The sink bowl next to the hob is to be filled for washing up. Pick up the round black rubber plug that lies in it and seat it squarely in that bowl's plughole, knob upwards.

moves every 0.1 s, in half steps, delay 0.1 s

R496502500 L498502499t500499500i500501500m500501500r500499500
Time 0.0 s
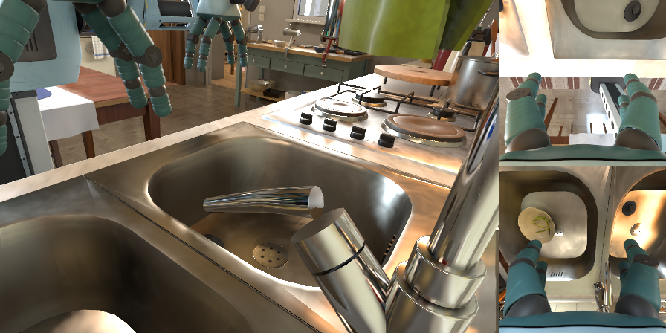C528 R469522310500600500561500579112t519434631i519566631m481566631r481434631e394484302 L486526417500600500439500421112t519566631i519434631m481434631r481566631e474504485

L498506493t500488500i500512500m500512500r500488500
L499514480
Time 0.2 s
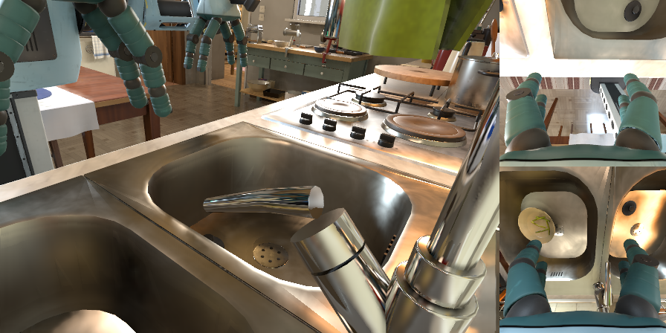C528 R469522310500600500561500579112t519434631i519566631m481566631r481434631e394484302 L486526417500600500439500420112t519565631i519435631m481435631r481565631e474504485

L499526463499500497500t500489500i500511500m500511500r500489500
L502538445497500497500t500489500i500511500m500511500r500489500
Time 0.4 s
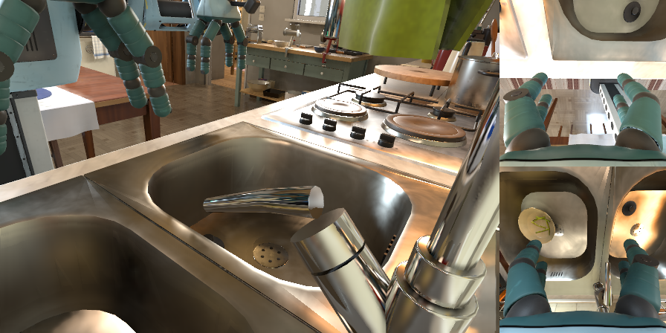C528 R468522310500600500561500579112t519434631i519566631m481566631r481434631e394484302 L487528414500600500439500420093t519554631i519445631m481445631r481555631e476506483

L503550426496500494500t500489500i500511500m500511500r500489500
R498500499 L504560412t500489500i500511500m500511500r500489500e535522437
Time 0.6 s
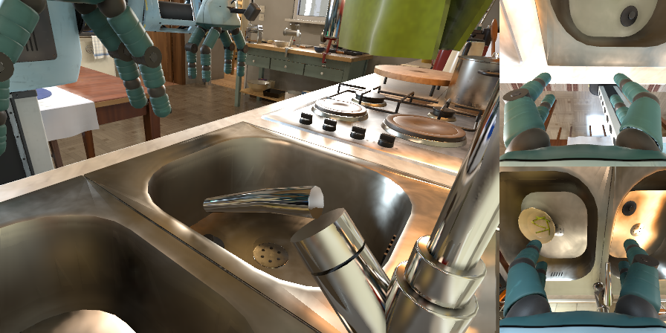C528 R468522310500600500561500579112t519434631i519566631m481566631r481434631e394484302 L487532408501600499439500420080t519547631i519451632m481451632r481549632e478508478

L504568401496500494500t500489500i500511500m500511500r500489500e535522426
L506572397t500490500i500511500m500511500r500489500e532522422
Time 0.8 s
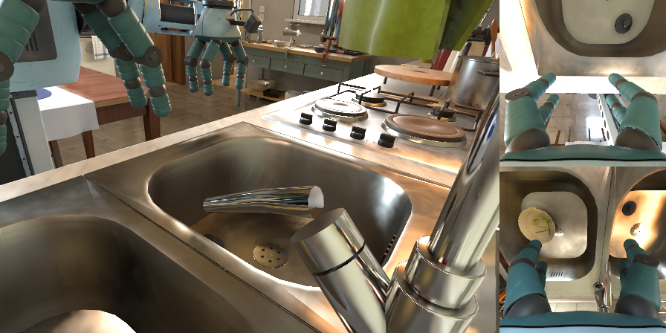C528 R469522310500600500561500579112t519434631i519566631m481566631r481434631e394484302 L488537400502600499439500420067t519541631i519457631m481457631r481543631e482510472

L506572395496500494500t500496500i500504500m500504500r500496500e527532418
R496502500 L506572395496500494500t500497500i500504500m500504500r500496500e523530414
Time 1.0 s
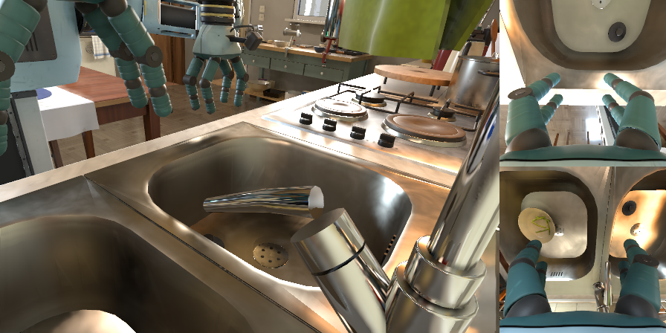C528 R469522310500600500561500579112t519434631i519566631m481566631r481434631e394484302 L489542393503600498439500420058t519536631i519462632m481462632r481538632e483511468

L506574397494500493500t500497499i500504499m500504499r500496499e516532416
L506578397t500490498i500514498m500514498r500486498
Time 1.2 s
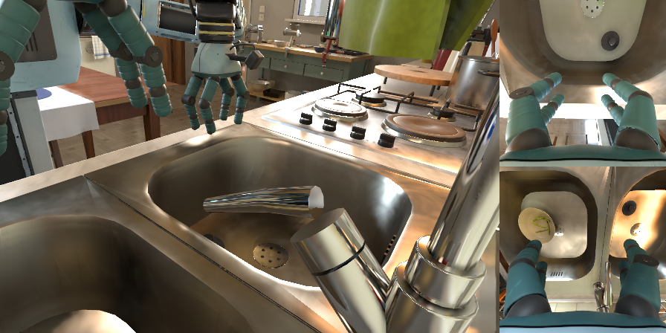C528 R469522310500600500561500579112t519434631i519566631m481566631r481434631e394484302 L490550381504600497440501420055t519535631i519464631m481464631r481536631e486515457

L506582402493500495500t500496499i500506499m500506499r500494499
L505586405t500502500i500499500m500499500r500501500
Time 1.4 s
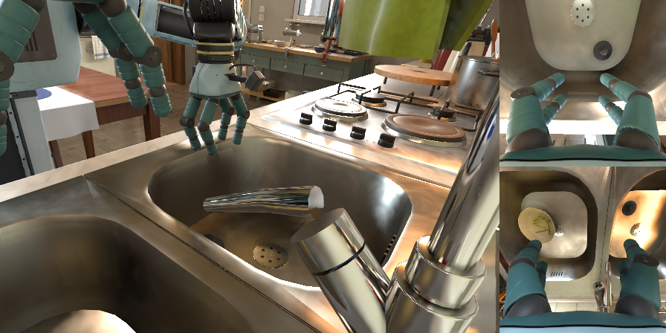C528 R469522310500600500561500579112t519434631i519566631m481566631r481434631e394484302 L491555375505600497440500420044t519530630i519470631m481470631r481530631e486517453

L505590416t500505501
L503594426497500497500
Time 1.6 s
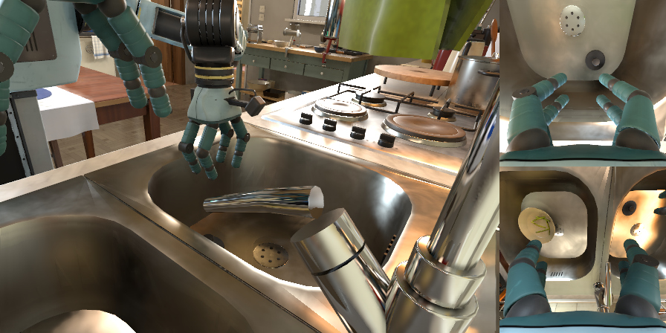C528 R469522310500600500561500579112t519434631i519566631m481566631r481434631e394484302 L492565364505600496440500420049t519533631i519468631m481468631r481532631e486521443

L504592441
L503582460
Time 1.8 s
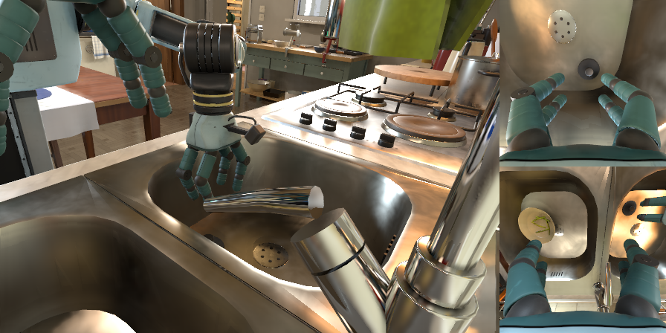C528 R469522310500600500561500579112t519434631i519566631m481566631r481434631e394484302 L492573358506600496440500420051t519534631i519466631m481466631r481534631e485524437

L501566477
L500546489
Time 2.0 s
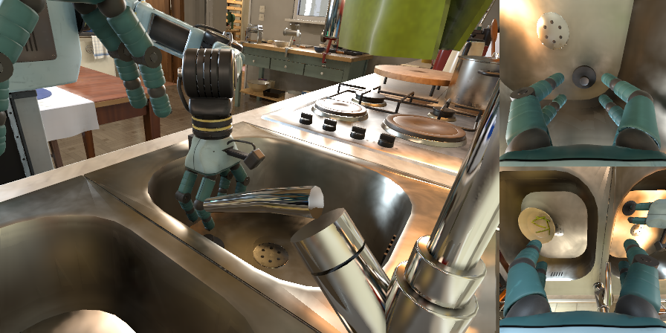C528 R469522310500600500561500579112t519434631i519566631m481566631r481434631e394484302 L492580356506600496440500420051t519534631i519466631m481466631r481534631e484527435

L499530497
hold
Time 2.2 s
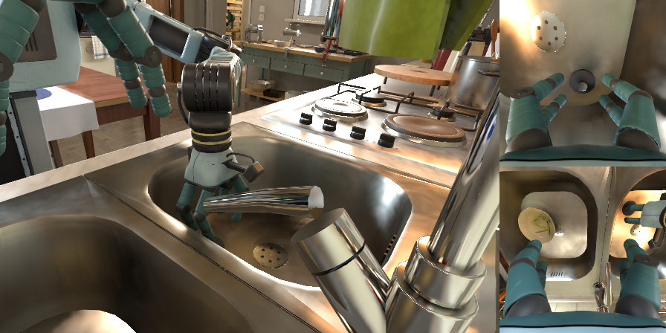C528 R469522310500600500561500579112t519434631i519566631m481566631r481434631e394484302 L492582355506600495440500420052t519534631i519466631m481466631r481534631e484527435

hold
hold
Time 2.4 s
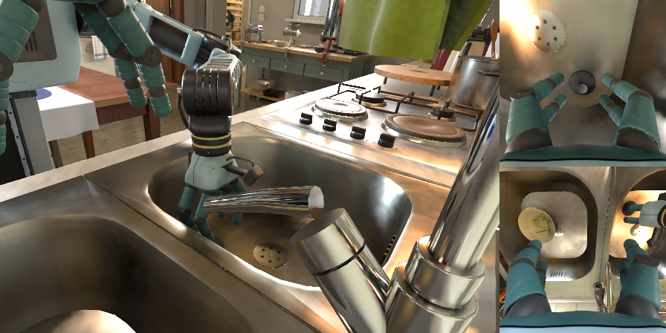C528 R468522310500600500561500579112t519434631i519566631m481566631r481434631e394484302 L493583355507600495440500420052t519534631i519466631m481466631r481534631e484528435

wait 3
L497502501
hold
hold
L497502501t500499500i500501500m500501500r500499500
L498512499501502498500t500495500i500505500m500505500r500495500
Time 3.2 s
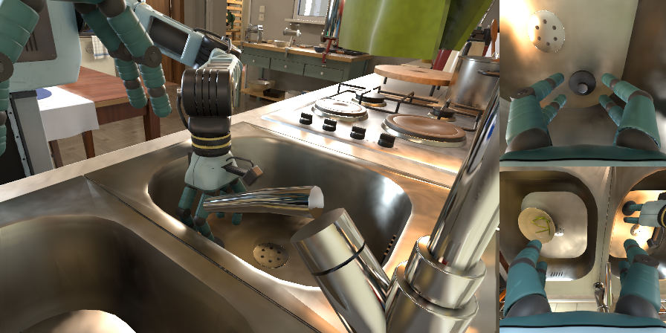C528 R469522310500600500561500579112t519434631i519566631m481566631r481434631e394484302 L492583356507600495440500420051t519534631i519466631m481466631r481534631e484528435

L500526500
L500536500t500495500i500505500m500505500r500495500
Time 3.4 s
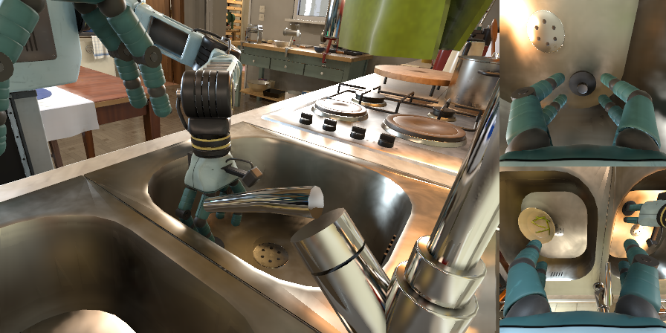C528 R468522310500600500561500579112t519434631i519566631m481566631r481434631e394484302 L493585355507600495439500421045t519530631i519469631m481469631r481531631e483529435

L500540500t500496499i500506499m500506499r500495499
L500536500t500490498i500515497m500515497r500485497
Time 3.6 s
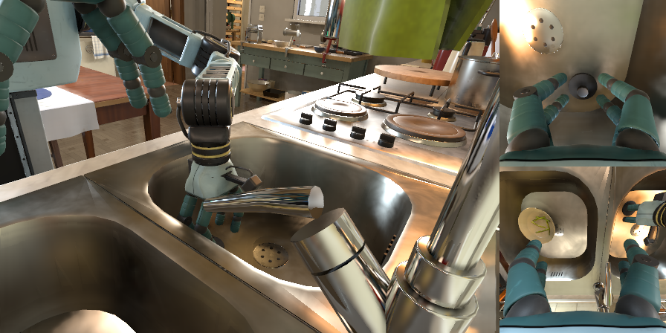C528 R469522310500600500561500579112t519434631i519566631m481566631r481434631e394484302 L493588355507600495439500421042t519528631i519471631m481471631r481529631e483529435

L499530502t500497499i500505499m500505499r500495499
L497524501t500502501i500497501m500497501r500503501
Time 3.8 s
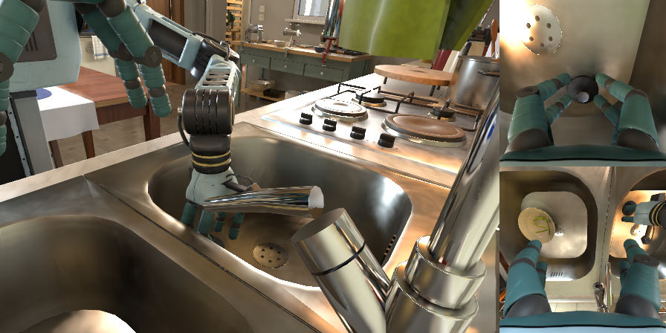C528 R469522310500600500561500579112t519434631i519566631m481566631r481434631e394484302 L493591355507600495439501421029t519523630i519478630m481478630r481522630e483530434

L497518501r500507502
hold
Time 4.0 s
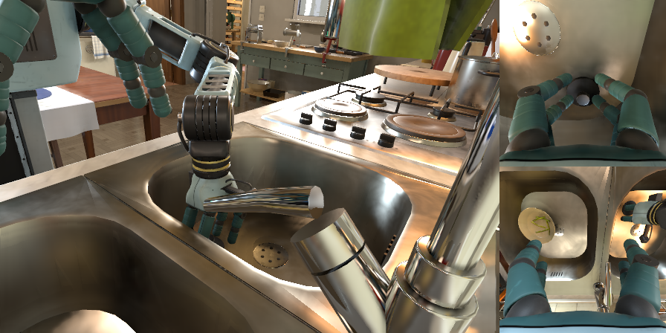C528 R468522310500600500561500579112t519434631i519566631m481566631r481434631e394484302 L493593355507600495439501421035t519526631i519475631m481475631r481526631e482531434

hold
Lt500501500
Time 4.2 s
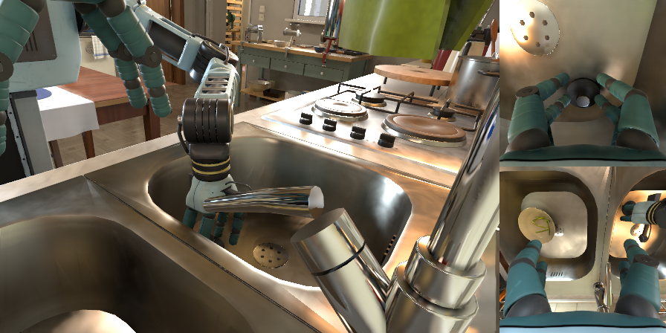C528 R468522310500600500561500579112t519434631i519566631m481566631r481434631e394484302 L493594355507600495439500421039t519528631i519473631m481473631r481527631e482532434

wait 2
Lt500488500i500512500m500512500r500488500
L499500502500498500500
